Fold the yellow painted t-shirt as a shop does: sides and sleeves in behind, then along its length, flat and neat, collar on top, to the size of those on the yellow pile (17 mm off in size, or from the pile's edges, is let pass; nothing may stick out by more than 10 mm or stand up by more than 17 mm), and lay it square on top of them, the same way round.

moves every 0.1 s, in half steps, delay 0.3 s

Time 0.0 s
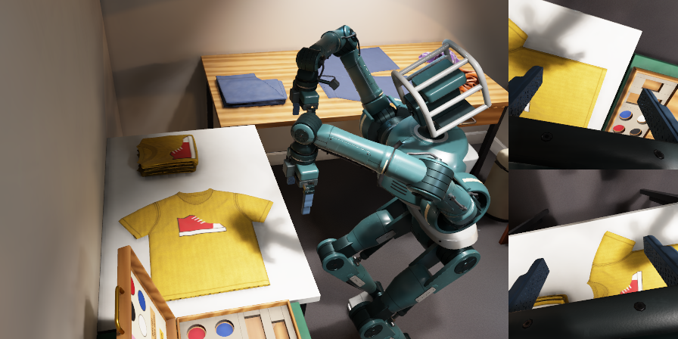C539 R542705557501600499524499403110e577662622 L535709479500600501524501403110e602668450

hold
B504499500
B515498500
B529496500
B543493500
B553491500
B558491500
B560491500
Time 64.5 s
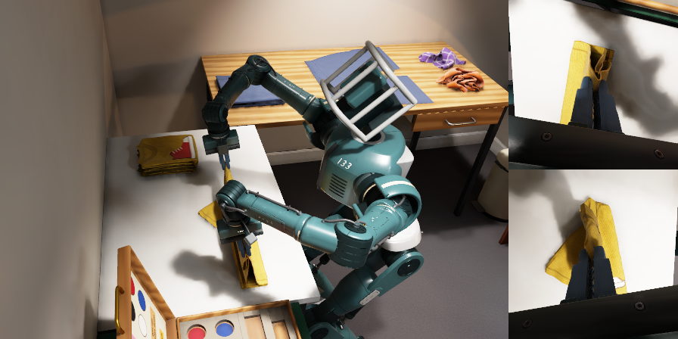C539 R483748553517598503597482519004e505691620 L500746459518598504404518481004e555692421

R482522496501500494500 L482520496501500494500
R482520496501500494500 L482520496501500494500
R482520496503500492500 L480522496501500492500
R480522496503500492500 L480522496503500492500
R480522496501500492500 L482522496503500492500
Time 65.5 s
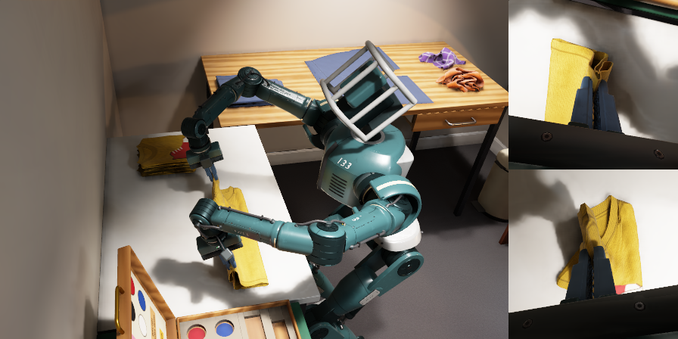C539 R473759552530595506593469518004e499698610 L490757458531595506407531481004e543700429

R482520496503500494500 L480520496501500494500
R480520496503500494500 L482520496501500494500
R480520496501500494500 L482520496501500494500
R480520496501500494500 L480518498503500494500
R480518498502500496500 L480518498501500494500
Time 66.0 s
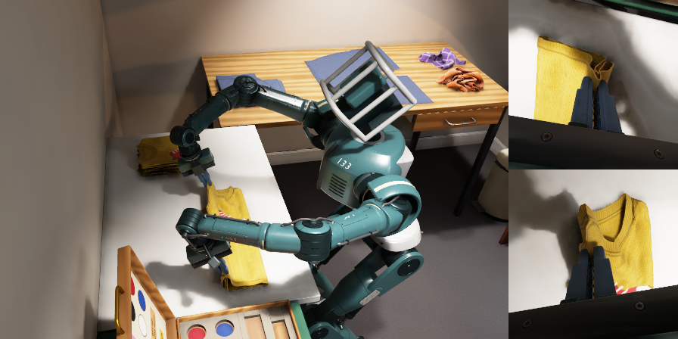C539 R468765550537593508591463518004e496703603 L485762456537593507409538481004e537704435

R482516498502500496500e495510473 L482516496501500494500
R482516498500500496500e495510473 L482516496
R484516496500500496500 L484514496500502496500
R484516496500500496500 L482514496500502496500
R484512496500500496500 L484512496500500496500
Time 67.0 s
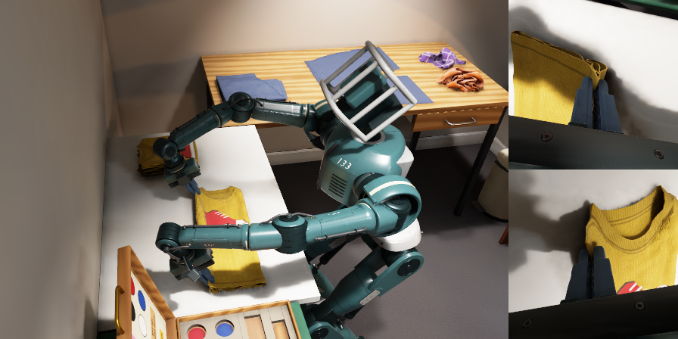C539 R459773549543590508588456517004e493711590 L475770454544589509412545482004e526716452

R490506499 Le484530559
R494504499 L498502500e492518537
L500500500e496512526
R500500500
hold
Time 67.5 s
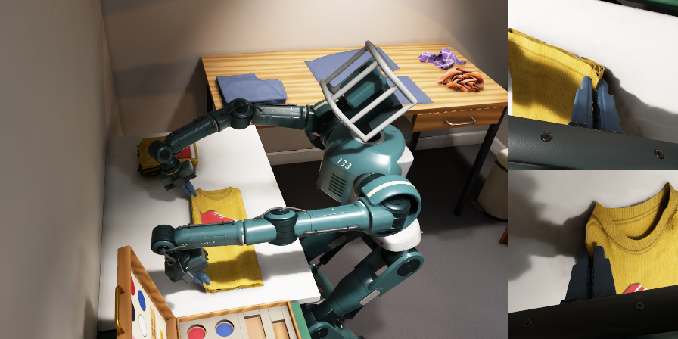C539 R456774548544589509588455517004e493714585 L473772454545589509413545482004e522722464

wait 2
L500500498
hold
L500502498
hold
R500500500500500498500
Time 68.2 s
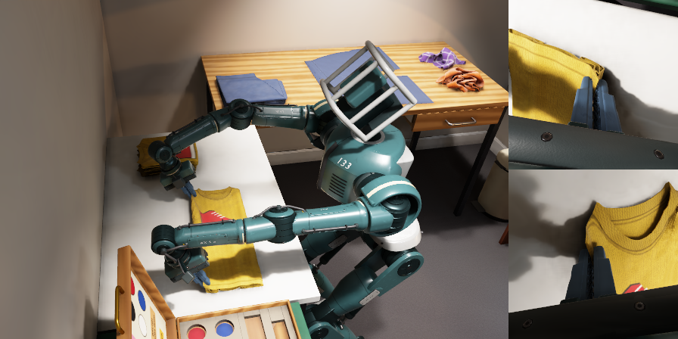C539 R456774548544589509588455517004e493714585 L473772454545589509413545482004e522723465

hold
R500500500500500500510 L500498502500502500510
R500500500500498500500 L498498504
R500500500500498498515 L500496502502502500514
R498498500498500502500 L496498498500500504500e507482473
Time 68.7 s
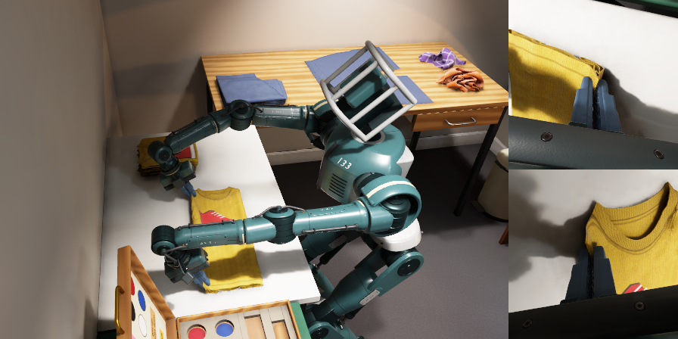C539 R456774548544589509588455517006e493714585 L473772454545589508413545483008e522723465

R494494499497500508506 L492498495497498508506
R492492499497500514500 L490494495497498512500e517454449
R492494495497500514506 L490494497499500514506e512432481
R490490497496500516500 L490492495498500516500e514430483
R490488497496500518506 L490488495498498518506e521436474
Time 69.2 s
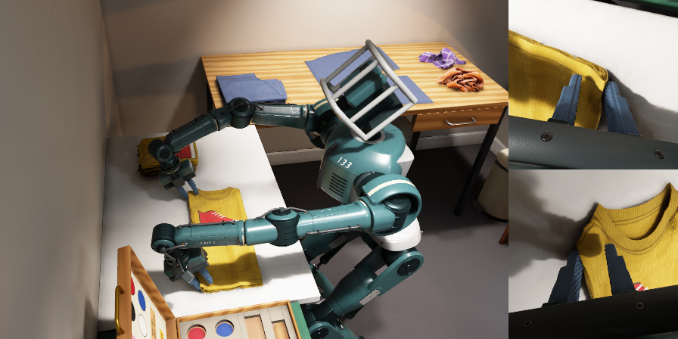C539 R455773548540591508589459518028e493712587 L471771454540591507410540482028e524717457

R492486499496500518500 L492486495496498518500e525450466
R494484499496500518506 L494484497496500518506e526456464
R496478500496500518500 L496480500496500520500e528456462
R500472500496500518508 L500474500496500520508e532458461
R506466501496500518500 L506468501496500518500e536462459
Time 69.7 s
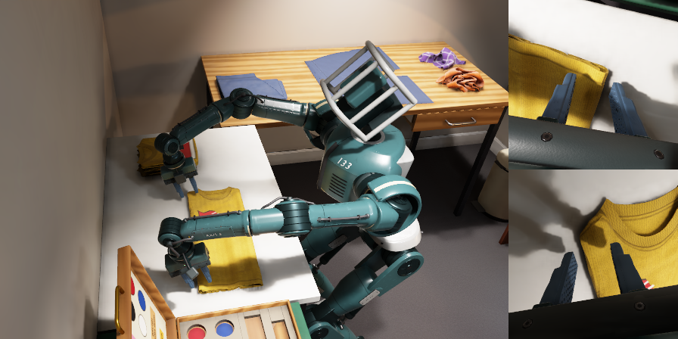C539 R453770547525597505595474520046e494706595 L469768453526597505405526481046e529702450

R512460503496500518508 L510462501496500518508e540464456
R520456502496500518500 L518456502496500516500e543470454
R524452504496500516508 L524452504499500514508e545478452
R528452505497500512500 L526454504499500514500e544482456
R528454505497500510500e521466528 L526456504497500510500e538486463
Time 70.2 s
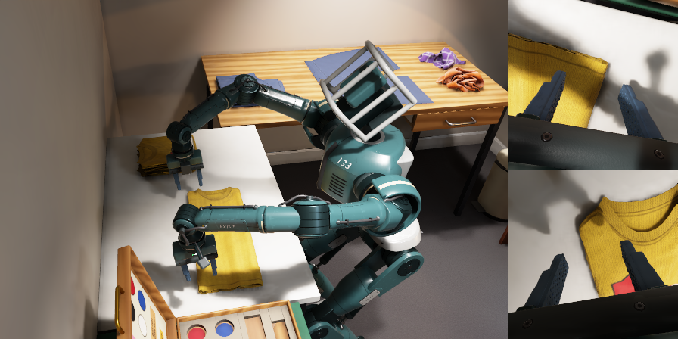C539 R455761548508600502598491520062e498698605 L472759454509600501402509480062e539691439

R526462506499500506500 L526462504499500506500e529488475
R522470506 L522470504500500502500e522490484
R514484503 L514484503
R506494501 L506494503
hold
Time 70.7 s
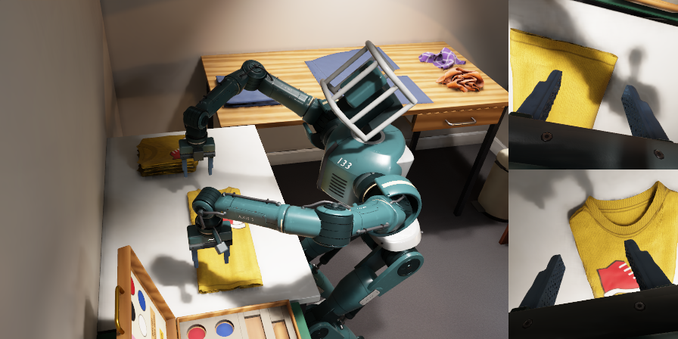C539 R462750549500600500598500520070e503690612 L478748455500600500402500480070e548688430

hold
hold
R500500500
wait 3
R505502494500506500500 L499502508500506500500
R509502489500512500500 L497504514500512500500
R513504485500518500500 L496504520500518500500
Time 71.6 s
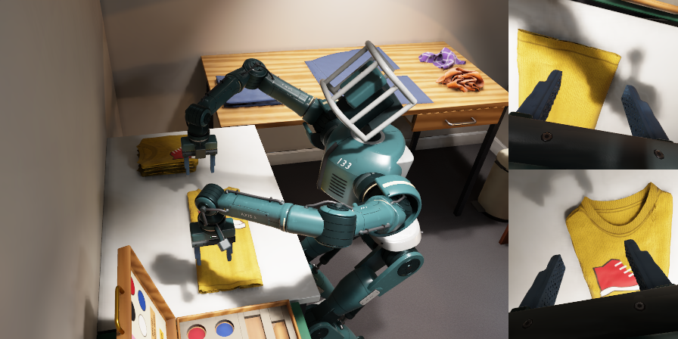C539 R462749549501600500598499520070e503690612 L479747455500600500402501480070e549687430

R516504481500520500500 L494506522500520500500
R518504480498522500500 L494506524500522500500
R520504478498524500500 L494506526502524500500
R522506478500528500500 L493506527502526500500
R525506474500530500500e502486484 L491508529500528500500e484500517
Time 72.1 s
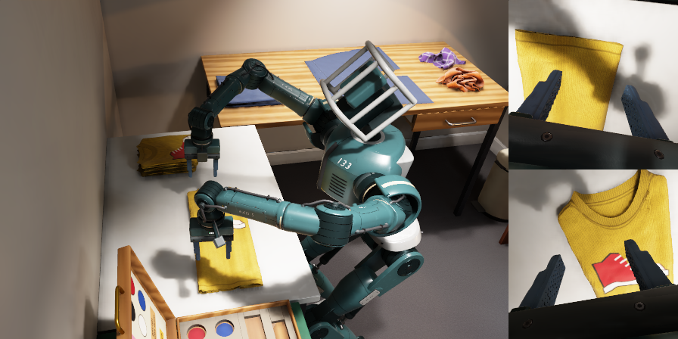C539 R466750545500600500600500504070e503689611 L478748461500600500400500497070e546688432

R525506472500530500500e502484482 L489510533500532500500e484502521
R527506472498532500500e502488480 L491508535500534500500e482504520
R527510470498532498500e502490480 L491510535500534500500e482508518
R527508470498534498500 L490508537500534500500e482508518
R529508469500536500500 L490510539500534500500e480508520
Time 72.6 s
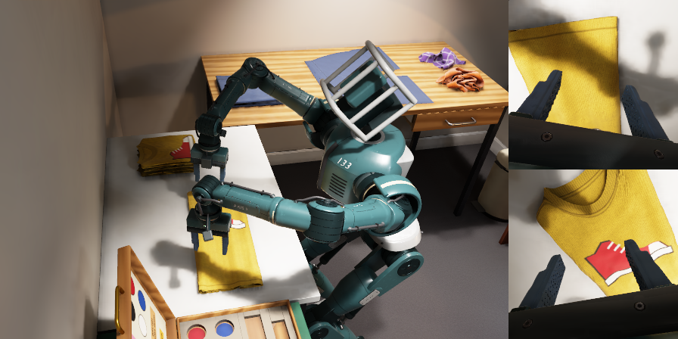C539 R472752538500600500597500476070e503686606 L475750469500600500403500524070e542690436

R529508469500536500500 L490510539502534500500e480508522
R529508469500536498500 L490510537502536500500
R529508469498536498500 L490510537500536500500
R529506469498536500500 L490510539500536500500
R529506469500536500500 L490510539500536500500
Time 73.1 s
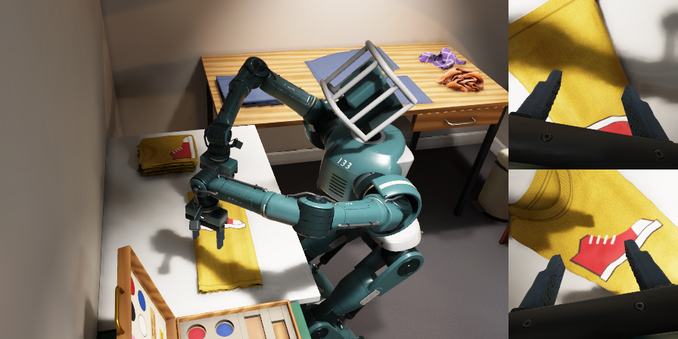C539 R481754529500600500582500443070e504683600 L473753480500600500418500557070e537692442

R529508469500536500500 L490510537500536500500
R529510469500536498500 L488508537500536500500e483506529
R529508471498534498500 L489508535502534500500e483506529
R527506470498532500500 L491508535502532500500
R525506472500530500500e511484469 L493510533500530500500
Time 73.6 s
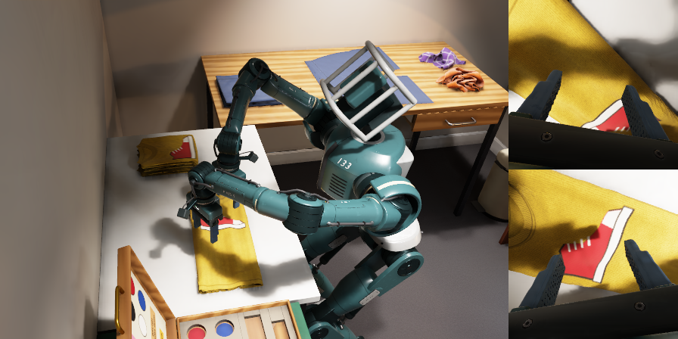C539 R488756522500600501562500421070e505680592 L470755489500600500438500579070e532695449

R523506474500530500500 L491508531500530500500
R522506476500528500500 L491508529500528500500
R522506478500526500500 L493508527500526500500
R520504480498524498500 L494506526500522500500
R518504482498520498500 L494504524500520500500
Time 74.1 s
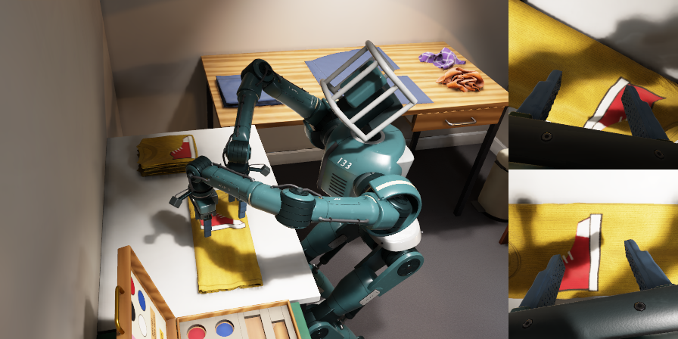C539 R494758515499600501537501407070e507677584 L468758498500600500463500593070e528698455

R513504485500518500500 L494504520500518500500
R511504487500514500500 L496504516502514500500
R507502493500508500500 L497502508502508500500
hold
hold
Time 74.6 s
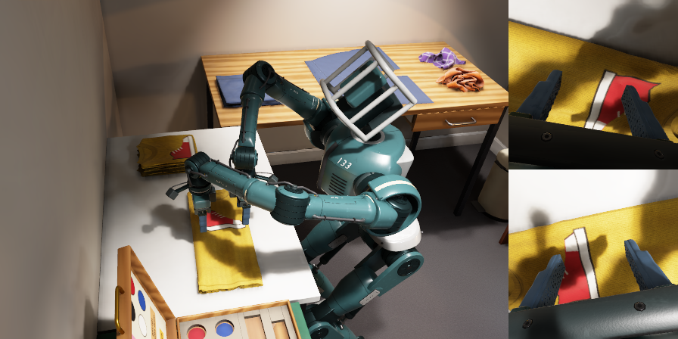C539 R499759510500600501519501402070e508676579 L466759504500600500481500598070e526700460

R500500500
R500502500 L500502500
R500510500 L500508500
R500518502 L498516500
R500526502e498504496 L498524500
R500532504e497506494 L498528500498500500500e497506506
R502536504e494512495 L496530500
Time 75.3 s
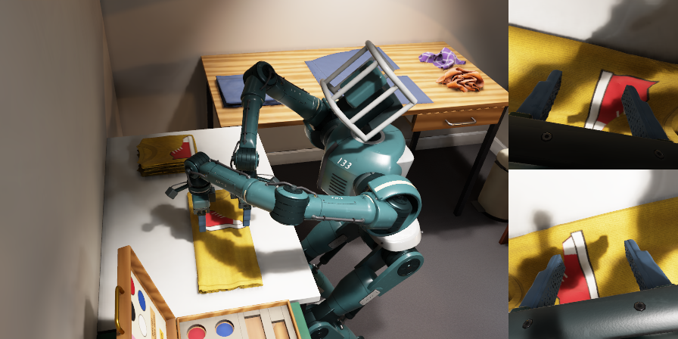C539 R499760510500600501518501402070e508676578 L466760504500600501482500598070e526701460

R502538504498500500500e492514495 L496530502
R502538502e493514493 L496532502
R500534502e493512493 L498530500
R500528502 L498524498
R500522502 L498518500
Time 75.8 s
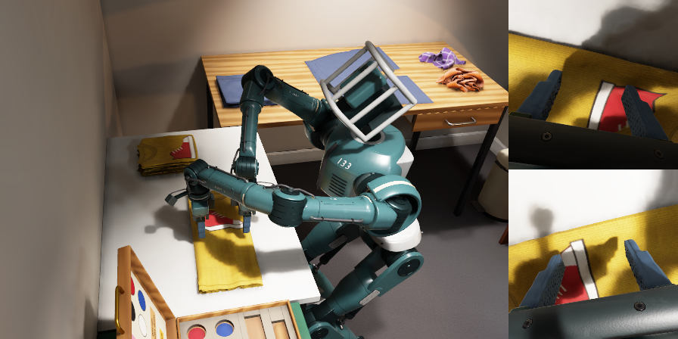C539 R499770511500600500518500402070e506679577 L465768504500600500482500598070e525704461

R502514502 L498510500
hold
R500500500 L500500500
hold
hold
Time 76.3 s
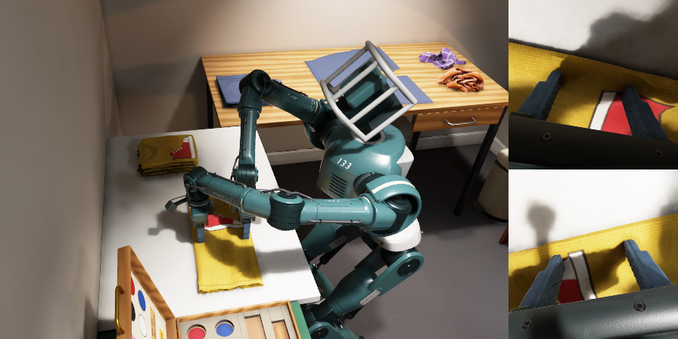C539 R499776511500600500518500402070e505681576 L464773504500600500482500598070e524707461

R500502500 L500502500
R500504500 L500506500
R500506500 L500508500
R500508500 L500506500
R500508500 L500506500
R500506500 L500508500
R500506500
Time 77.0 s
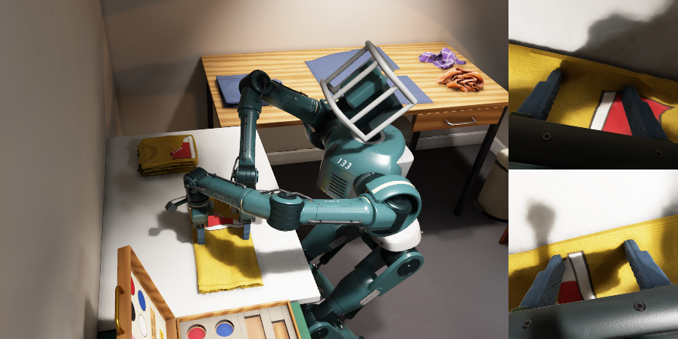C539 R499776511500600500518500402070e505682575 L464774504500600500482500598070e524707461

R500508500
R500508500 L500504500
L500506500
hold
L500506500
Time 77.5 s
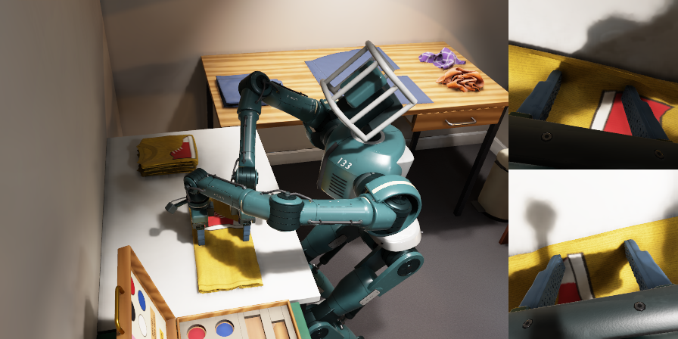C539 R499778511500600500518500402070e505682575 L464775504500600499482501598070e524708461

hold
hold
hold
hold
hold
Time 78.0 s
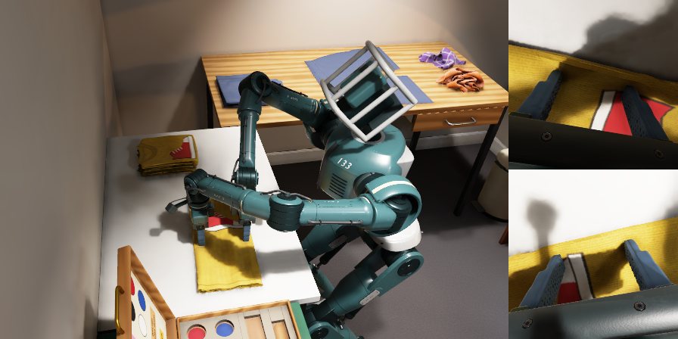C539 R499778511499600500518500402070e505682575 L464775504500600500482500598070e524708461

L500506500
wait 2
L500506498
hold
R500506500498498498496 L500506500500500500496
L500506500
hold
R500504500500500500500
R500506500500500500496 L498508498498500498496
hold
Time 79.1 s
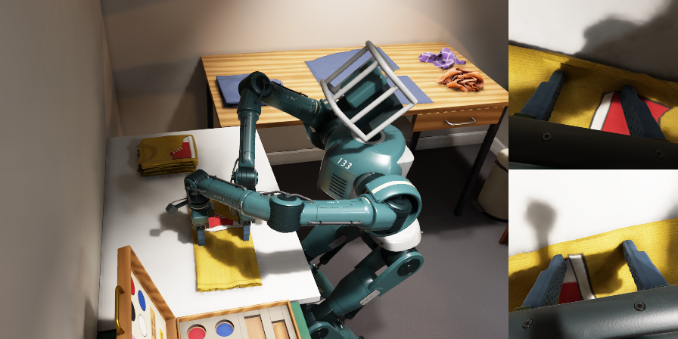C539 R499778511500600500518500402066e505683575 L464775504500600500482500598066e524708461

hold
L500506498
hold
hold
R500506498498500500495 L500508498498500500495
hold
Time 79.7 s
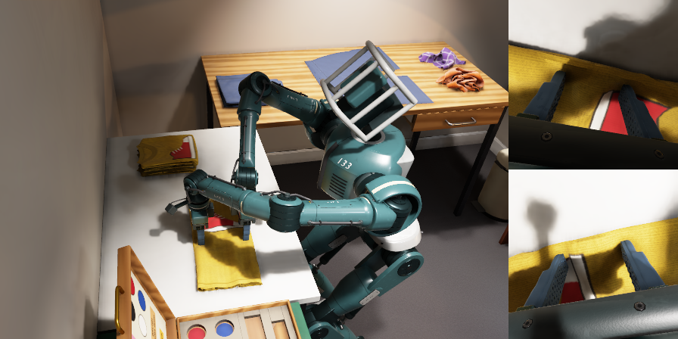C539 R499778511500600500518500402062e505683575 L464775504500600500482500598062e524708461

R500504500
L500506498
R500506500500500498496 L500506498500500500496
hold
hold
hold
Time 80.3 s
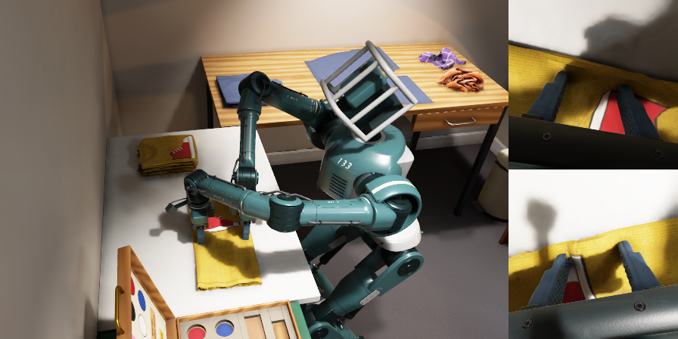C539 R499778511500600500518500402054e505683575 L464775504500600500482500598054e524708461

R500506500498500500496 L498508498498500498496
hold
hold
hold
R500506500500500500496 L500508498498500500496
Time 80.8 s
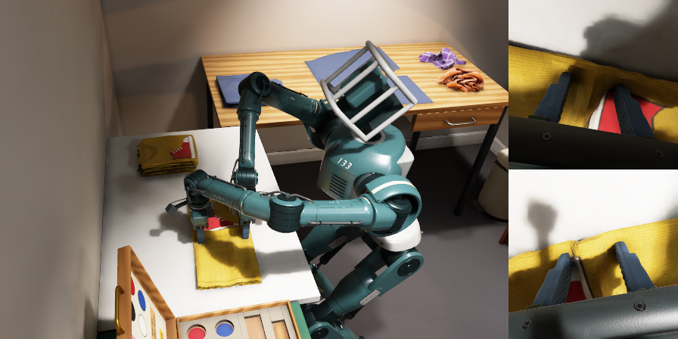C539 R499778511500600500518500402050e505683575 L464775504500600500482500598050e524708461

hold
L500506498
hold
R500506500500500498496 L500508498500500500496
hold
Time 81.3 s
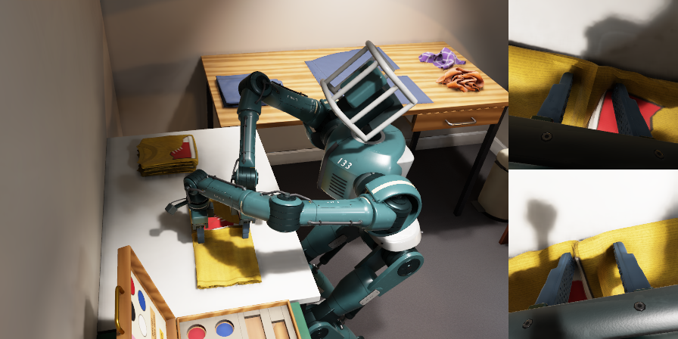C539 R499778511500600500518500402046e505683575 L464775504500600500482500598046e524708461

L500506498
hold
hold
L500508498
hold
hold
hold
hold
hold
hold
hold
hold
hold
hold
hold
L500506498
hold
hold
L500508498
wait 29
R502506500498500500495 L500506498498500500495
hold
R500506500 L500508500
hold
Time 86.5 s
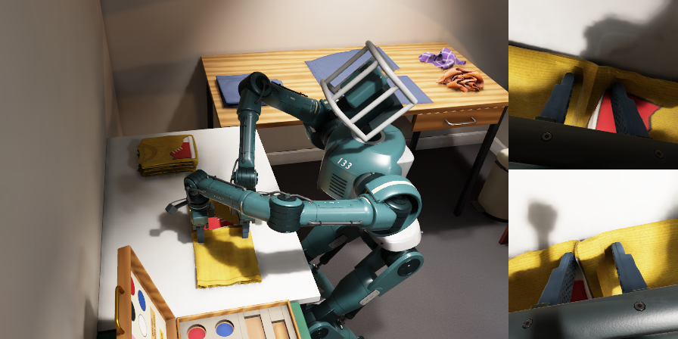C539 R499778511500600500518500402042e505683575 L464775504500600500482500598042e524708461

R500506500500500500496 L500508498500500498496
hold
hold
hold
R500506500500498498496 L498506498498500500496
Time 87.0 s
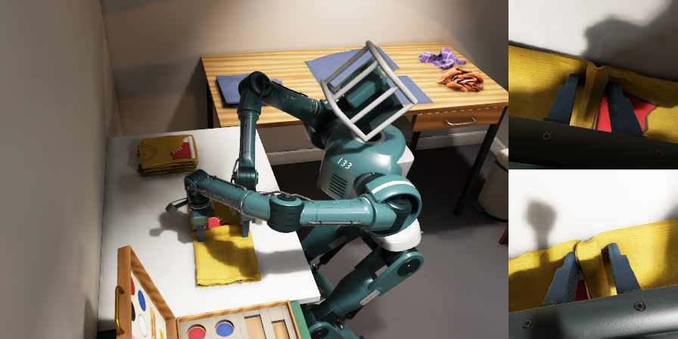C539 R499778511500600500518500402034e505683575 L464775504500600500482500598034e524708461

hold
L500508498
hold
R500506500500500500496 L498508498500500500496
hold
R500506500500500500497 L500506498
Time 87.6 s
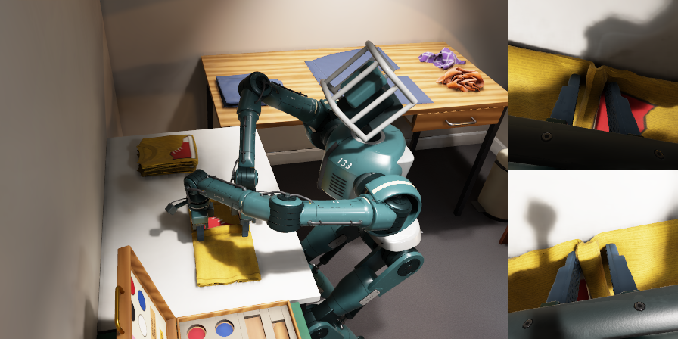C539 R499778511500600500519500402030e504683575 L464775504500600500482500598030e524708461

hold
R500506500500500500497 L498508498498500500495
hold
hold
L500506498
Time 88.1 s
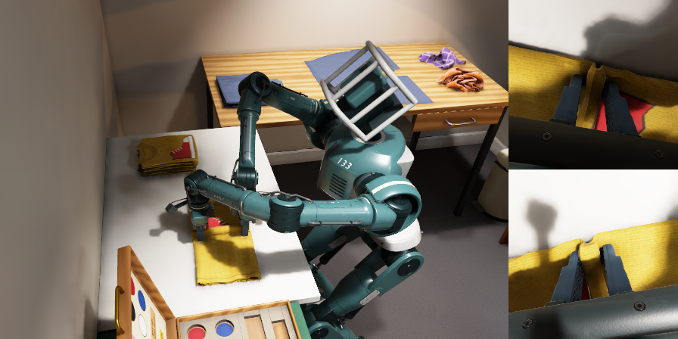C539 R499778511500600500518500402021e505683575 L464775504500600500482500598023e524708461

R500506500500500498497 L500506498500500498496
hold
L498508500
hold
R500506500500500500495 L500508500500500500495
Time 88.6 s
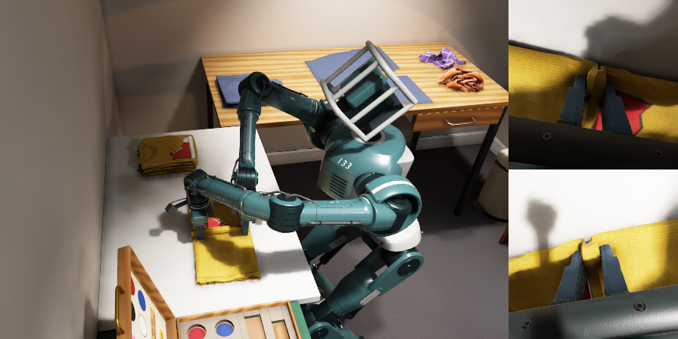C539 R499778511500600500518500402019e504683575 L464775504500600500482500598019e524709461

hold
L500508498
hold
R500506502500500500495 L500506498498500500495
hold
L500508500
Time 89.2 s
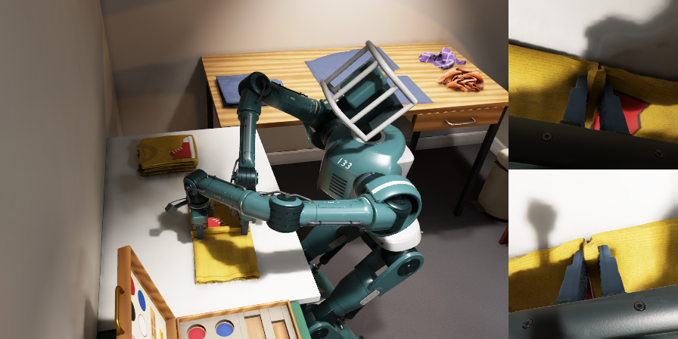C539 R499778511500600500518500402015e505683575 L464775504500600500482500598014e524709461

hold
R500506500500500500494 L500508500500500498495
R500506500500500500494 L500508500500500498495
hold
hold
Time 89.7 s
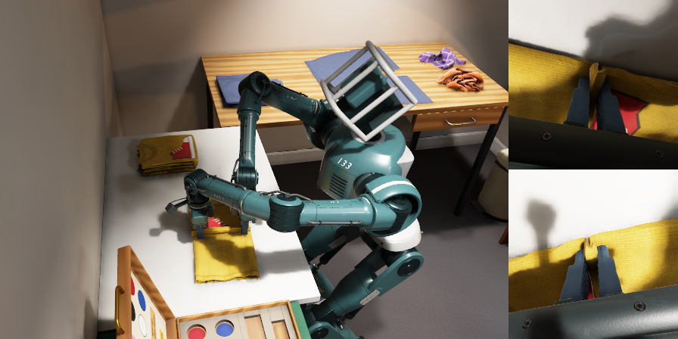C539 R499778511500600500518500402009e505683575 L464775504500600499482501598008e524708461

L500506498
hold
hold
L498508500
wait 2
R500500502 L500502498
R500494502 L500494498
R500488500 L500488500
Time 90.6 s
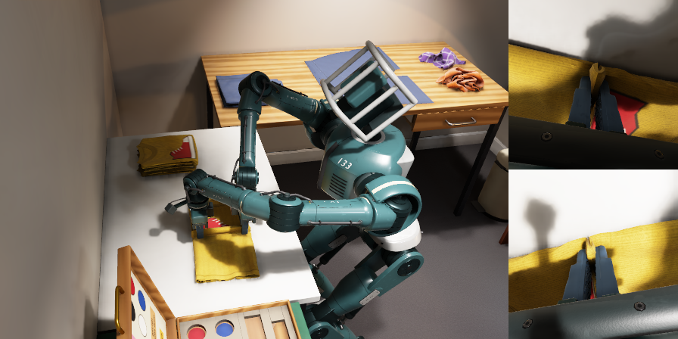C539 R499777511499600500518500402007e505683575 L464775504500600499482501598007e524709462

R502480500 L500480500
R500476500 L500476500
R500474500 L498474500
R500472500 L498472500
R500470500 L500470500
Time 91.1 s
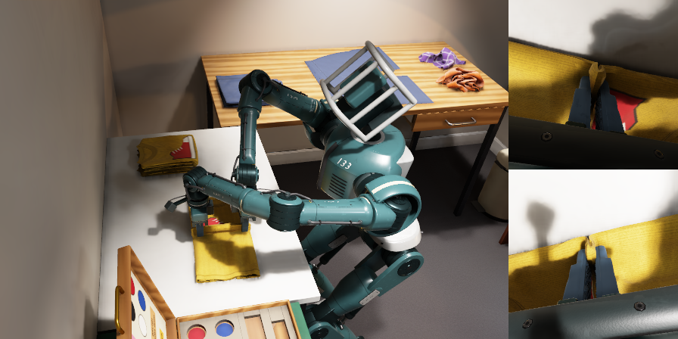C539 R500774511500600500518500402007e505681577 L464772504501600499482501598007e524707461

R500470500 L500468500
R500468500500500498500 L500468500
R500466500e509484507 L500466500e506478503
R500464500 L500466500
R502464500 L500464500
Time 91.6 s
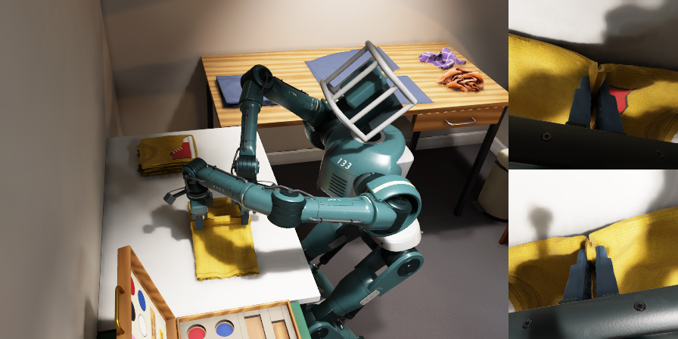C539 R499766511500600500518500402007e507678579 L464763504500600499482501598007e525704462

R500464500 L498464502502502500500
R500466500 L498464500
R500464500 L500464500
R500464502 L500464500
R502464500 L500466500
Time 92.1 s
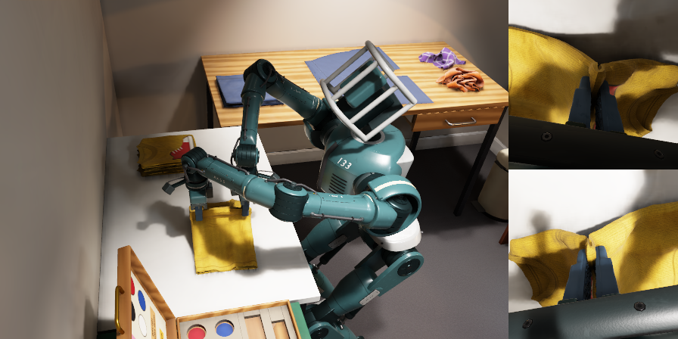C539 R500756511501600500518500402007e509675581 L464754504500600500483500598007e526699462

R500466500e512486501 L500466500
R500466500 L500466500
R502468500 L500468500e505480509
R500470500 L500470500
R500472500 L498470500
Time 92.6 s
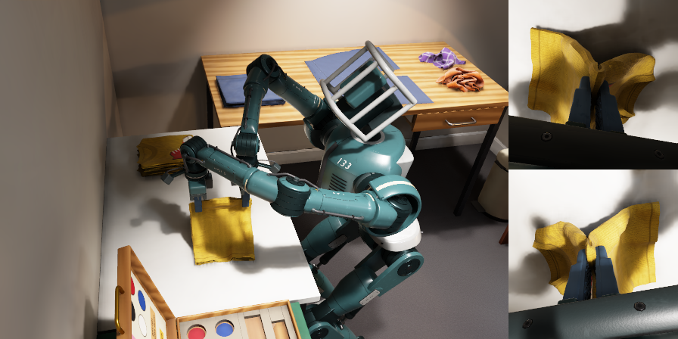C539 R500746511501600500518500402007e511671583 L464743504500600500483500599007e527695464

R500474500 L500474500
R500478500 L500478500
R500480500 L500478502
R500482500 L500482502
R500484500 L500486500
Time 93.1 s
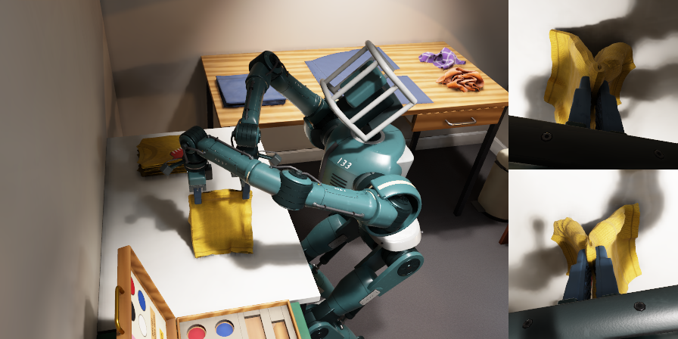C539 R499739511501600500518500402007e513669584 L464737504500600500483500599007e528692466

R500492500502500500500 L500492500
hold
R500500500
hold
hold
